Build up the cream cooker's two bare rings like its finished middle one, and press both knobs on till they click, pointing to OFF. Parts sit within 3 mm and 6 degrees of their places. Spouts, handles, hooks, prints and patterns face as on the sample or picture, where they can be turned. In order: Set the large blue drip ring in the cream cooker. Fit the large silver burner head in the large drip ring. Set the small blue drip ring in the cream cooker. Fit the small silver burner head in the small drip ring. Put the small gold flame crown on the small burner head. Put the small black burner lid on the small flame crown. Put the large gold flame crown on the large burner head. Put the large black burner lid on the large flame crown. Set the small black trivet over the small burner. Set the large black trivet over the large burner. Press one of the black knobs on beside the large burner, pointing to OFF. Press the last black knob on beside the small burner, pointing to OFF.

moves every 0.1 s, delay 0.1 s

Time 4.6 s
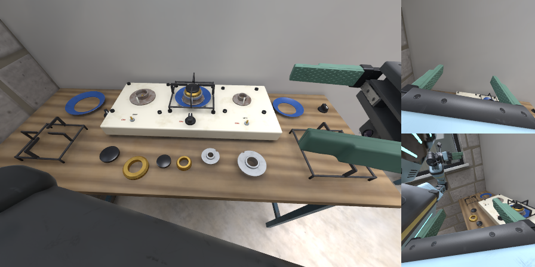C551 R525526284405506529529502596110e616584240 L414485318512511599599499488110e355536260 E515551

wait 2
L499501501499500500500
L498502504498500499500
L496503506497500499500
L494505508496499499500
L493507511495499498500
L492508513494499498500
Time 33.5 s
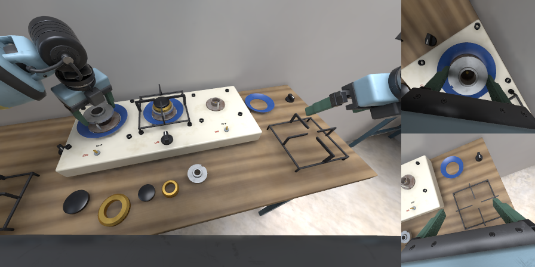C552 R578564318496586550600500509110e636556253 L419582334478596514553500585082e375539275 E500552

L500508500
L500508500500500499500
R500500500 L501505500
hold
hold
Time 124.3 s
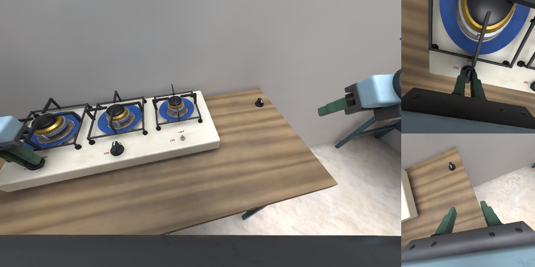C552 R579564317496587550600500508056e641537245 L393585293500600500597500524012e353542229 E500552

hold
hold
L500503500
L500507500
L500510500
L500513500
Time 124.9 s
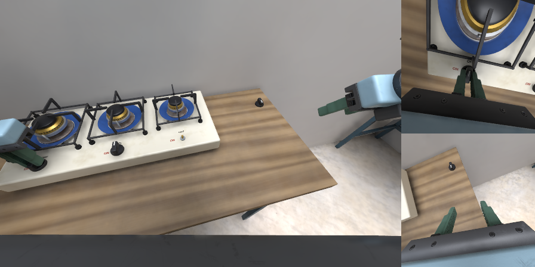C552 R579564317496587550600500508056e641537245 L393586294500600501597500524012e353542229 E500552

L500515500
L500517500
hold
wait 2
L500511500
L500506500
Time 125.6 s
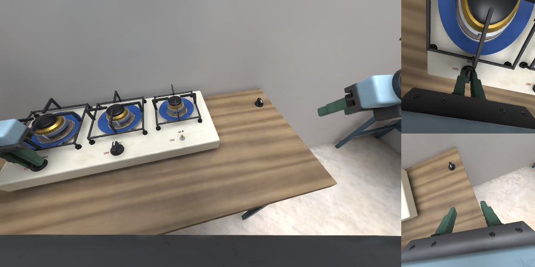C552 R579564317496587550600500508056e640537245 L392586294500600501597500524012e353542229 E500552

L500502500
L500499501
L500498501
hold
hold
L500498500500500500516
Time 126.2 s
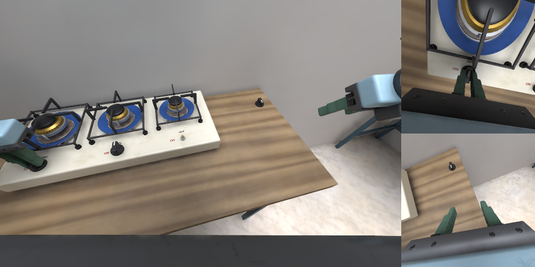C552 R579564317496587550600500508056e641537245 L393586293500600500597500524012e353542228 E500552

hold
hold
hold
hold
hold
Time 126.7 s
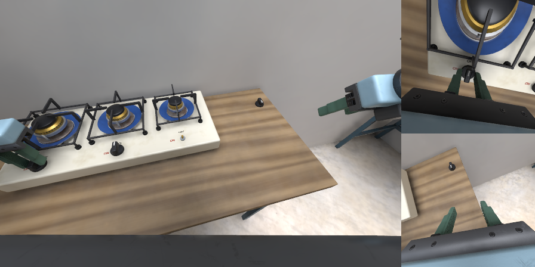C552 R579564317496587550600500508056e641537245 L393586293500600500597500524028e353541228 E500552

R499501502499497500478 L500491501
R497503505499492500500 L501480502501501501500
R496505508498487500500 L507468507504503501500
R495506510497484500500 L514463513507505502500
R494506511497482499500 L520469518510507502500
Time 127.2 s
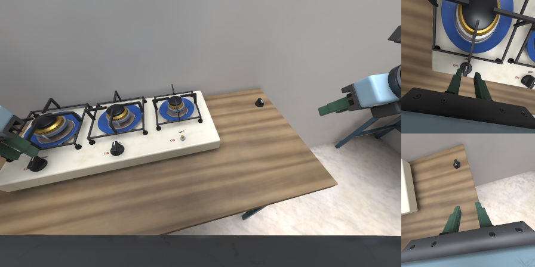C552 R578566320488588546597500525034e640538246 L396573296499600506598500520028e354542234 E500552

R494506511497482499500 L524480522513508502500
R494506510497482499500 L526488524514509502500
R494506510497481499500 L527492524515510501500e505502517
R494506511498481499500 L528494524515510500500
R494506511498481499500 L527495523515509500500
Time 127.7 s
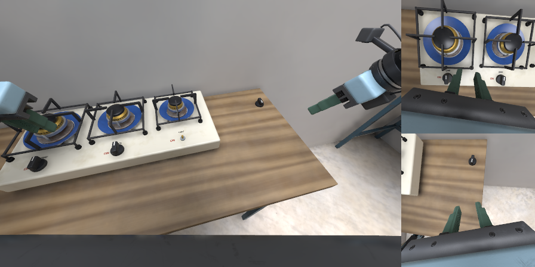C552 R574569326476591534582500557034e638539252 L410566309499595532600500503028e357544245 E500552

R495506511497482498500 L525496522514508500500
R495506510498482498500 L521496518512507499500
R494506510498481498500 L516496513508506499500
R495506510498481498500e491499516 L510497508505504500500
R495506511498482498500 L505499505503502500500
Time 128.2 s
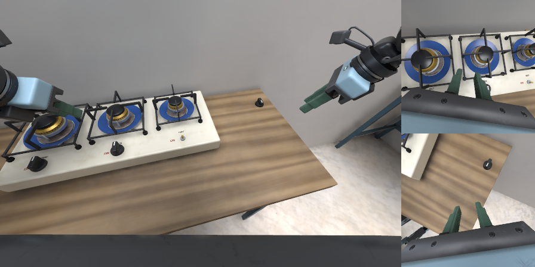C552 R572572331470593522560500580034e634540259 L419564317504588548600500491028e359547250 E500552

R496505510499482497500
R496505510499481497500
R496506511499481497500
R495506511499482497500
R496506510500482497500
